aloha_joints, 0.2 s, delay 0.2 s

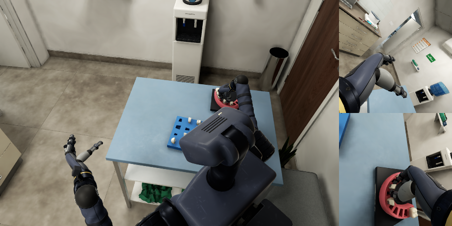R joints 21 38 30 74 33 -85 -43, 486 -624 923, -13 -16 -98, 99 9 -15, 10, tips 15 28 124, 16 62 126, 7 45 62, -10 42 56, -22 42 51. L joints 11 18 15 139 40 -66 87, 510 217 1228, 58 -81 -5, -81 -58 5, 96, tips 15 12 123, 21 -106 124, 4 -106 125, -13 -107 122, -28 -104 102. Torso joints 765. Base. Camera -101 321 1997, 50 -43 -75, -64 -77 1
[0.198, 0.317, 0.253, 2.432, 0.692, -1.152, 1.511, 1.00, 0.015, 0.012, 0.123, 0.021, -0.106, 0.124, 0.004, -0.106, 0.125, -0.013, -0.107, 0.122, -0.028, -0.104, 0.102, 0.362, 0.665, 0.523, 1.292, 0.583, -1.484, -0.742, 0.10, 0.015, 0.028, 0.124, 0.016, 0.062, 0.126, 0.007, 0.045, 0.062, -0.010, 0.042, 0.056, -0.022, 0.042, 0.051, 0.765, 0.000, 0.000, 0.000]

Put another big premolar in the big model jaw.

[0.199, 0.317, 0.254, 2.434, 0.693, -1.153, 1.512, 1.00, 0.015, 0.012, 0.123, 0.021, -0.106, 0.124, 0.004, -0.106, 0.125, -0.013, -0.107, 0.122, -0.028, -0.104, 0.102, 0.363, 0.658, 0.541, 1.403, 0.585, -1.568, -0.719, 0.27, 0.015, 0.017, 0.125, 0.015, 0.075, 0.125, 0.007, 0.044, 0.071, -0.010, 0.040, 0.064, -0.021, 0.039, 0.057, 0.765, 0.000, 0.000, 0.000]
